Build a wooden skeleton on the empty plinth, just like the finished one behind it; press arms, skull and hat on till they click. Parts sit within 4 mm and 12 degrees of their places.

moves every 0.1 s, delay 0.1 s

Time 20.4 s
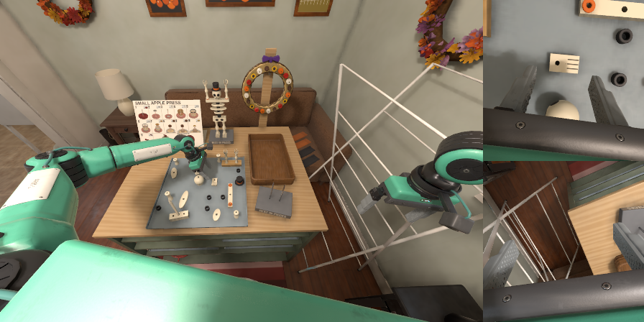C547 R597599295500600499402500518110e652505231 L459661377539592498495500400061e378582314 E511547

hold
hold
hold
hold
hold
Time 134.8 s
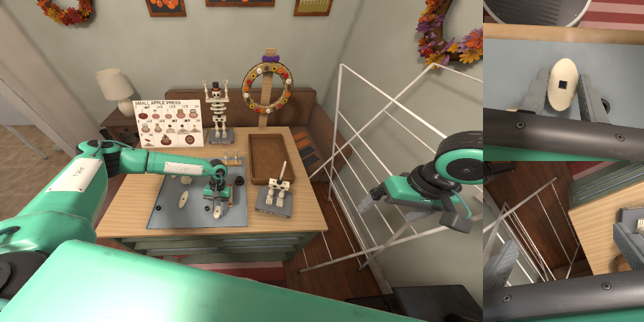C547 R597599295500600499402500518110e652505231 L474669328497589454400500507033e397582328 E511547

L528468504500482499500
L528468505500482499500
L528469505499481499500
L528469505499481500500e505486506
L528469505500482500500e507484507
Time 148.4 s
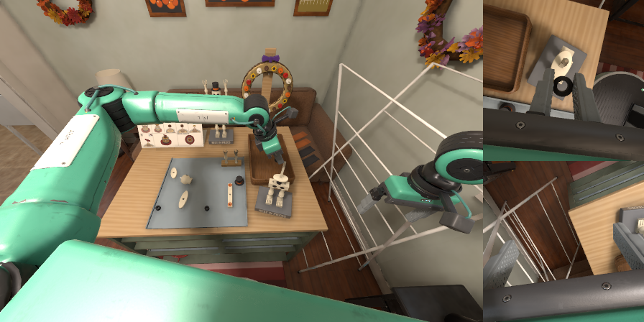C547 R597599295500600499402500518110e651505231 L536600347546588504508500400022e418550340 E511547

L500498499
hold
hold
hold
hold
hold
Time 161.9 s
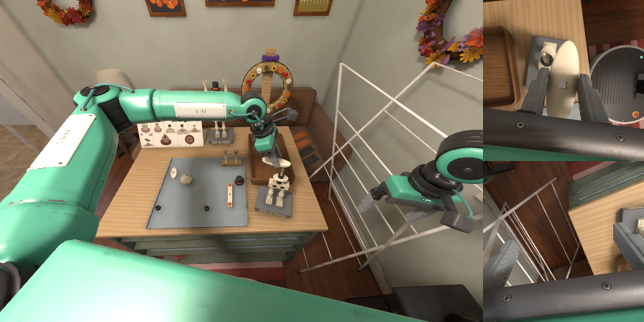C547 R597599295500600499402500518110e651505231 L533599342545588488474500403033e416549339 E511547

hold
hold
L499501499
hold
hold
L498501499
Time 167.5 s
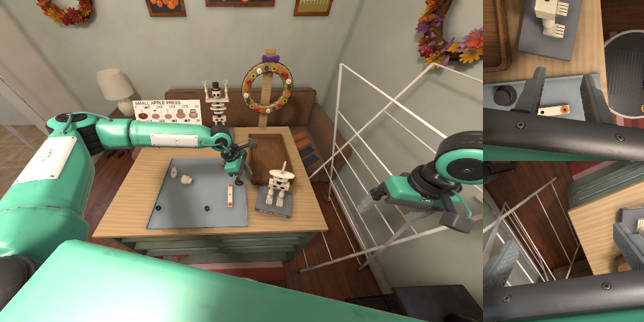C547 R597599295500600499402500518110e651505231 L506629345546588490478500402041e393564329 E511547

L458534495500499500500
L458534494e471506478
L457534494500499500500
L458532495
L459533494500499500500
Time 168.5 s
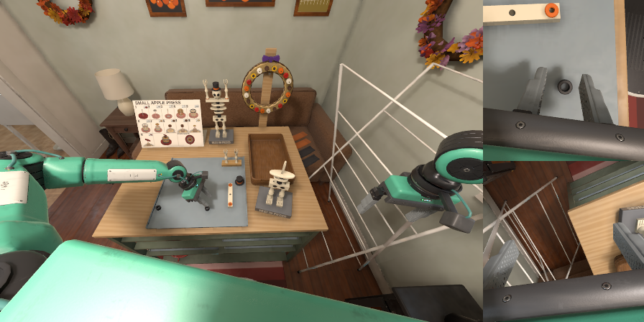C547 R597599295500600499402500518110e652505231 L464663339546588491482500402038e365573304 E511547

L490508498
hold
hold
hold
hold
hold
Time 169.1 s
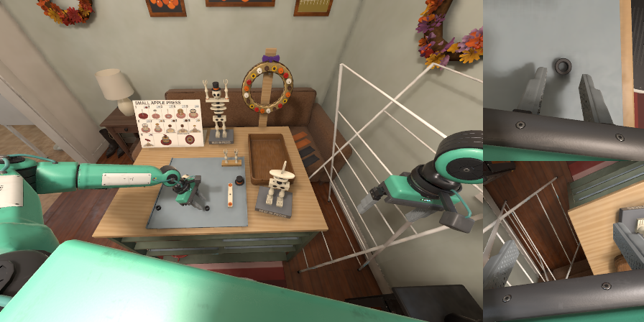C547 R597599295500600499402500518110e652505231 L456668338546588492482500402038e363573302 E511547

L501500499
hold
L501500500
hold
hold
L506508497
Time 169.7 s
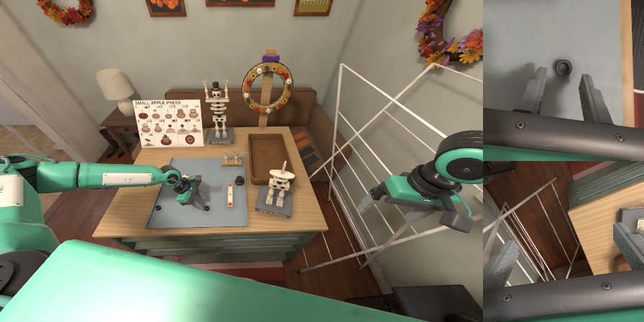C547 R597599295500600499402500518110e652505231 L456668338546588492482500402038e364573302 E511547

L512515496
L512517497
L510517498
L506515498
L501512498
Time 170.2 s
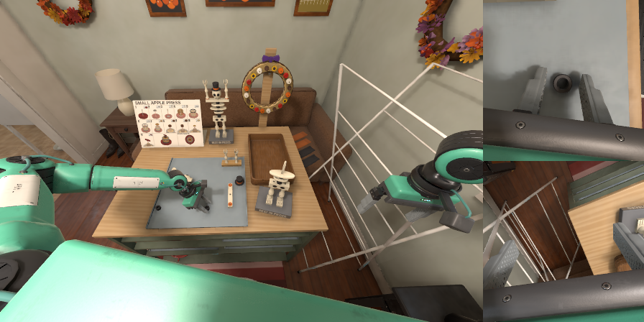C547 R597599295500600499402500518110e652505231 L462676337546588491482500402038e368578305 E511547

L500507499
L500503499
hold
hold
L500501499500500500472
hold
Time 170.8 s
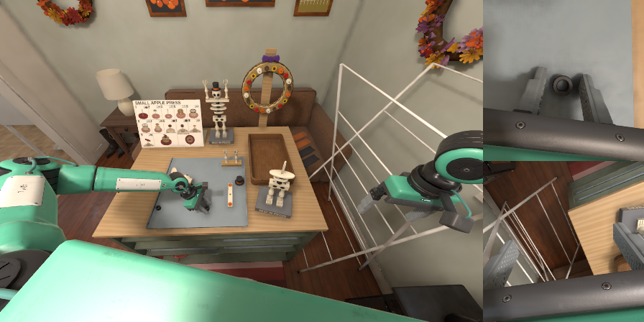C547 R597599295500600499402500518110e652505231 L462678337546588492482500402038e369579306 E511547

hold
hold
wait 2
L501495499
L502483500
L509471501
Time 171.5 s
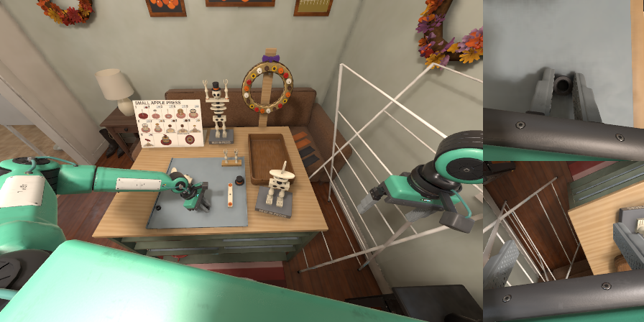C547 R597599295500600499402500518110e652505231 L462678337546588491482500402022e369579306 E511547

L522466502e505486510
L533465504e512487517
L537465505e516489520
L538464504
L537465503
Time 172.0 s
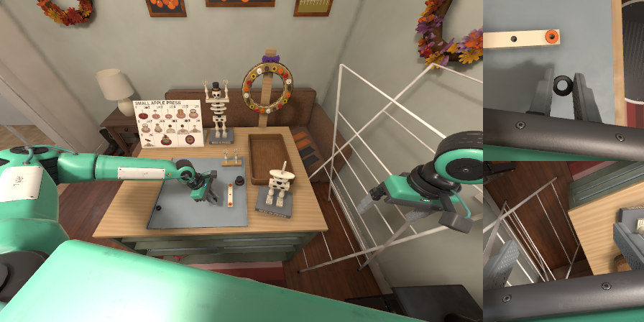C547 R597599295500600499402500518110e652505232 L474659339546588492482500402022e372573312 E511547

L538463503
L537465504
L537465504
L537465504e526484521
L537464504e529482521
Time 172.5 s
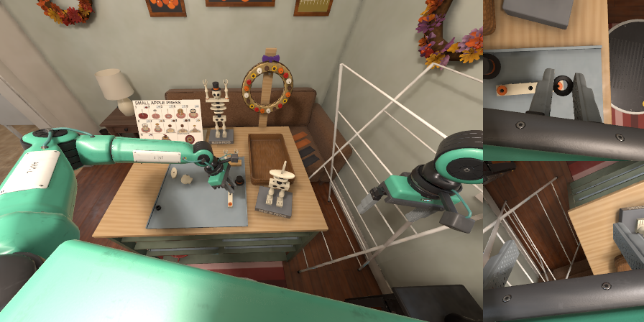C547 R597599295500600499402500518110e652505231 L495640342546588491482500402022e384568323 E511547

L537465504
L536465504
L536464504
L537464503
L537465503
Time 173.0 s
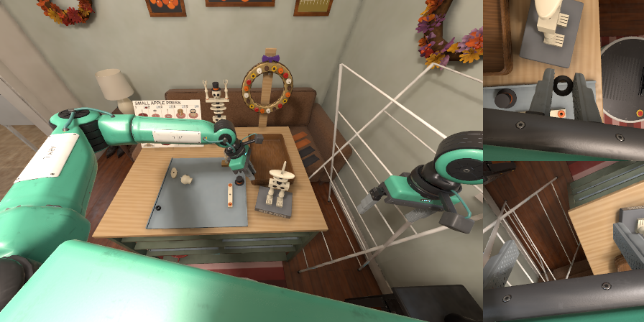C547 R597599295500600499402500518110e651505231 L514620345546588491482500402022e399560333 E511547

L536466504e535478512
L535466503e533477510
Re499499500 L529470503e529483508
L521478502
L511488501501499499500
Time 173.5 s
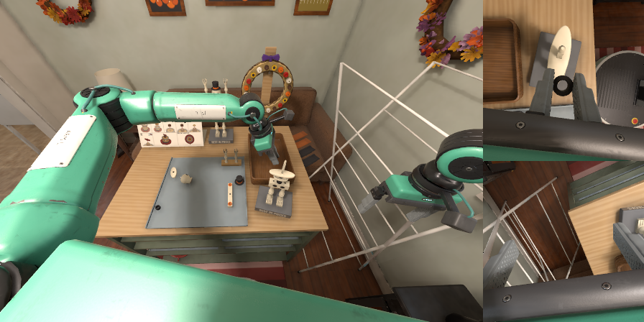C547 R597599295500600499402500518110e651505231 L532602347546588491482500402022e417549339 E511547

L503497500
hold
hold
hold
hold
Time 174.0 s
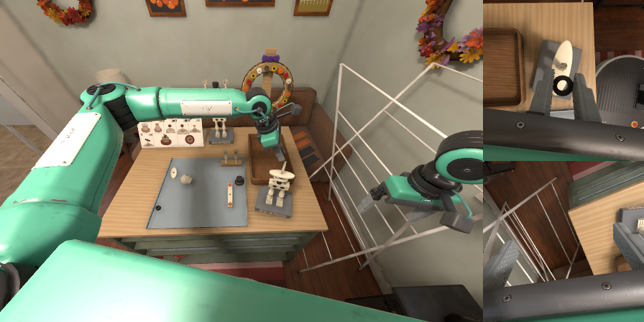C547 R597599295500600499402500518110e651505231 L537598348547588492483500401022e420549340 E511547

hold
L498501499
L497501499
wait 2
L499500499
L500500499
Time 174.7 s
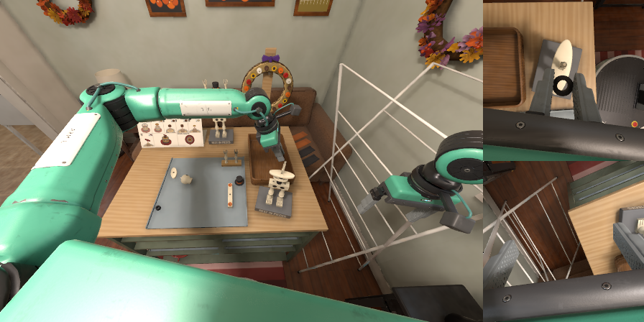C547 R597599295500600499402500518110e651505231 L536599348547588492483500402022e420549340 E511547

L504501498
L508502496
L511502496
L511502497
L507503497
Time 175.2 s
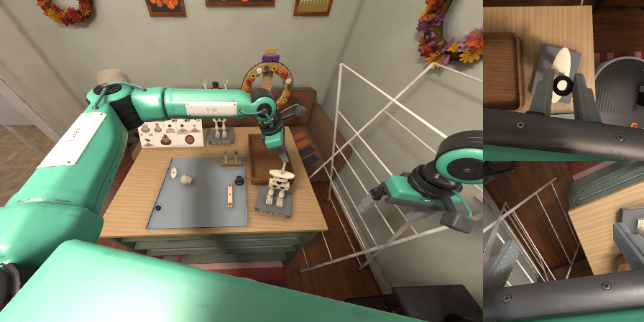C547 R597599295500600499402500518110e651505231 L540599347546588492483500402022e423549341 E511547

L504505498500500500500
L501506499
L499507499
L498509499
L498510499
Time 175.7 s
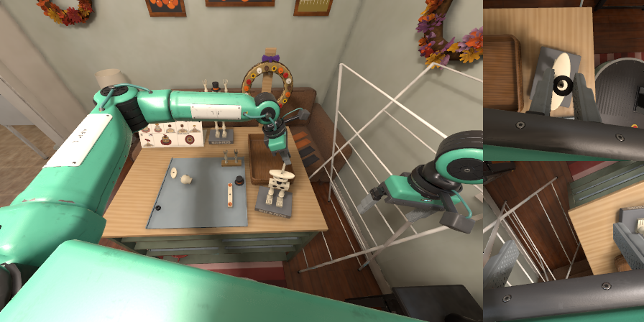C547 R597599295500600499402500518110e651505231 L543602347546588492483500402022e426550341 E511547

L499511499
L499511499
L499507499
hold
hold
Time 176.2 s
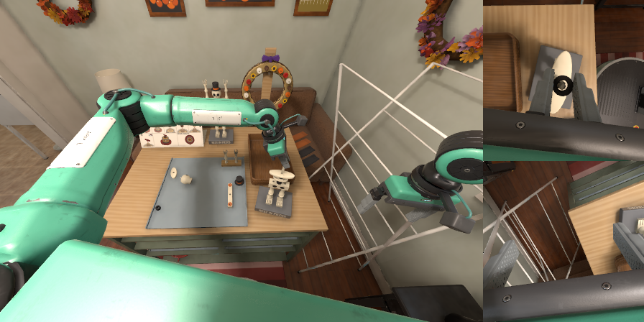C547 R597599295500600499402500518110e651505231 L543606347546588492483500402022e426553341 E511547

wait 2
L498512499
L498523499
L499528499
L499526499
L499519499
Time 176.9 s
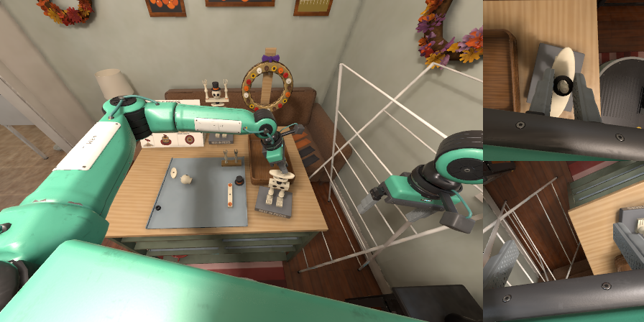C547 R597599295500600499402500518110e651505231 L543614347546588492483500402022e426557341 E511547

L499510499500500500500
L498504499
hold
hold
hold
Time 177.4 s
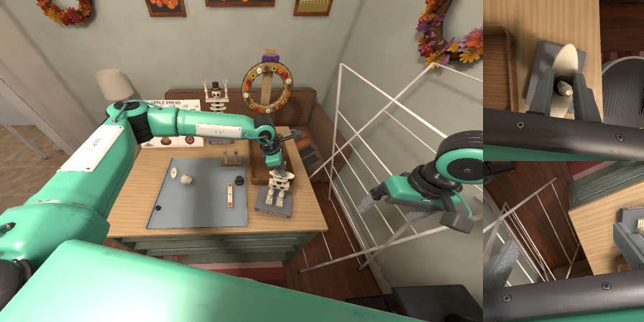C547 R597599295500600499402500518110e651505231 L543619346546588492483500402022e426560341 E511547

L499501500500500500510
L499501499500500500508
hold
hold
hold
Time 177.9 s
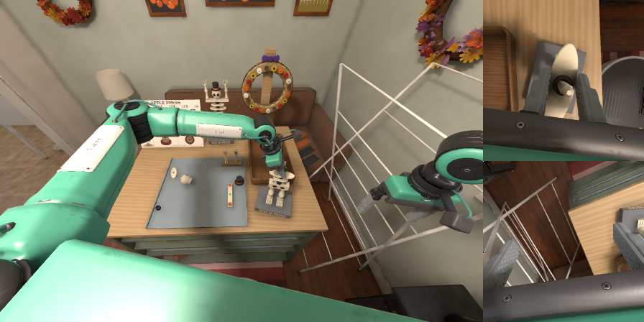C547 R597599295500600499402500518110e651505231 L543619346546588492483500402030e426560341 E511547

hold
L493489501
L486478502
L479472504500501500500e482481498
L472474505500503500500
L463487510500505501500
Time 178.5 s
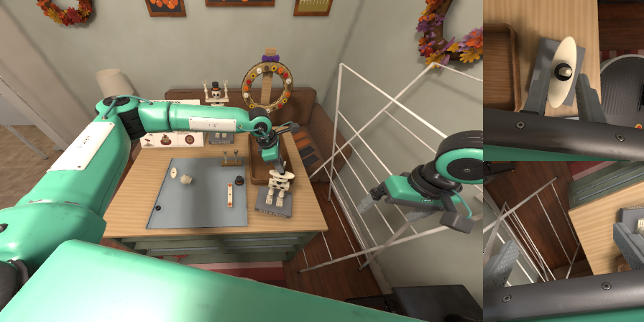C547 R597599295500600499402500518110e651505231 L537612348546588492482500402030e421555340 E511547

L455504513500508501500
L453516515500510501500
L453521516500511501500
L455522515500511502500
L454523515500510502500e476508489
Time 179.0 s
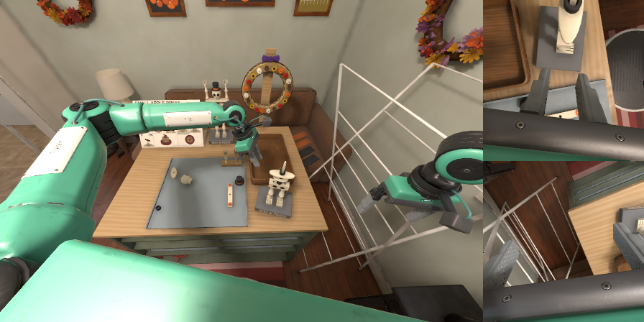C547 R597599295500600499402500518110e651505231 L515613355543589485467500406030e404558335 E511547

L455522515501510501500e478507489
L455522515501510501500e479506489
L453523515501511502500
L454522515501511502500
L455522515501510501500
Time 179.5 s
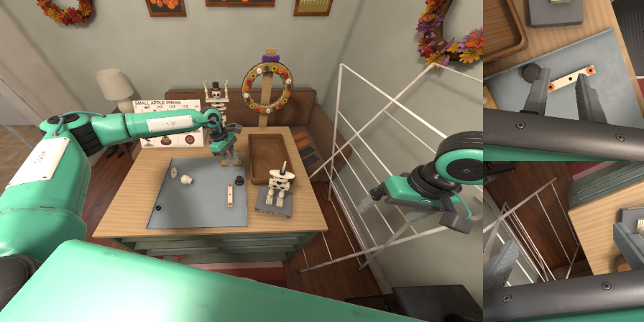C547 R597599295500600499402500518110e651505231 L490625363537590478449500414030e392563328 E511547

L455522515501510501514
L454522516501510502500
L455522516501510502500e493502495
L455522516501511501500e495503496
L455522515501511501500e496505496
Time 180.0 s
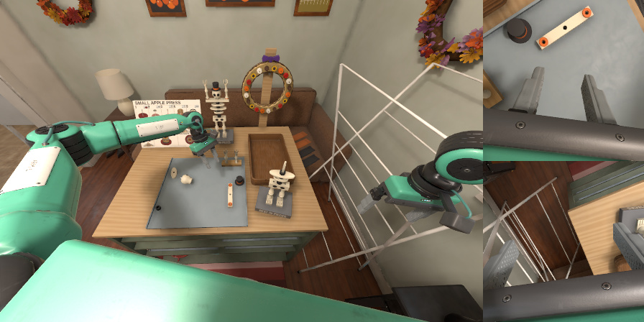C547 R597599295500600499402500518110e652505231 L466637372530591473434500425044e385567324 E511547

L454523515501510502500e497506496
L455522515502510502500e499504499
L456521515502510501500
L455521516501511501500
L455522516501511501500
